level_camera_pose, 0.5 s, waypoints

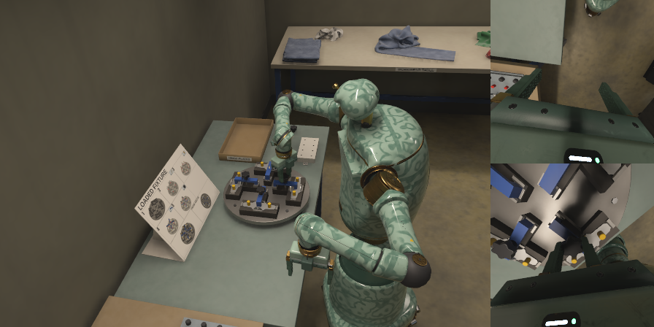R 65 1176 1422, 0 100 0, 77 0 64, 34. L 101 1081 826, 0 100 0, 94 0 -33, 110. Base. Camera 2126, -6 61 79, 100 9 0
R516794605500600500577500564034 L525770456500600500594500467110 B500500500

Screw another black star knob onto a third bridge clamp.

R517794605500600500598500478000
